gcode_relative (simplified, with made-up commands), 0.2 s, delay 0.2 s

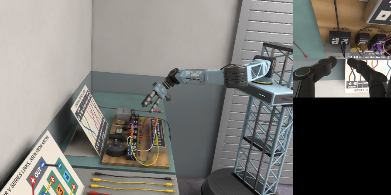R 791 -232 963, 69 -16 -71, 29 95 7, 24, tips 0 -24 176, 30 124 158, 0 22 178, -30 125 157. Base. Camera 1511 1387 1612, -39 -86 -32, -92 38 8

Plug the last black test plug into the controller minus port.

G91 G1 X-54.7 Y13.6 Z-0.4 A0.2 B4.9 C3.5 S23.8
